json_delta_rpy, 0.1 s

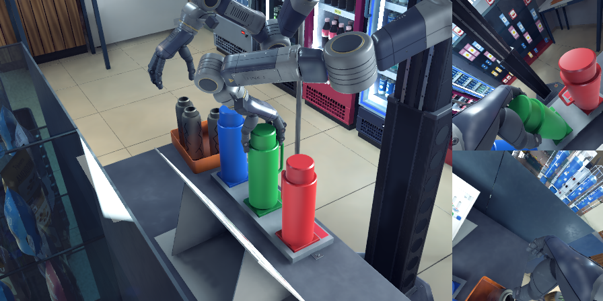R 464 -395 301, 0 0 -100, 98 -18 0, 79, tips 15 0 124, 21 93 125, 4 93 125, -12 94 121, -27 92 108. L 403 -95 212, 0 0 -100, 96 -27 0, 70, tips 15 -5 124, 21 -90 125, 4 -90 125, -13 -84 122, -28 -86 110. Base. Camera 1020 658 844, -46 -69 -55, -81 59 -6

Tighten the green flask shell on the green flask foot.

{"right": {"position": {"x": 0.0, "y": 0.4, "z": 0.1}, "grip": 0.81}, "left": {"rotation": {"roll": -0.1, "pitch": 0.0, "yaw": -0.2}, "grip": 0.77, "thumb": {"thumb_x": -0.1, "thumb_y": 1.8, "thumb_z": -0.1}, "index": {"index_x": 0.0, "index_y": -1.8, "index_z": -0.1}, "middle": {"middle_x": -0.1, "middle_y": -1.7, "middle_z": 0.0}, "ring": {"ring_x": 0.0, "ring_y": -1.5, "ring_z": 0.0}, "little": {"little_x": 0.1, "little_y": -1.2, "little_z": 0.6}}}
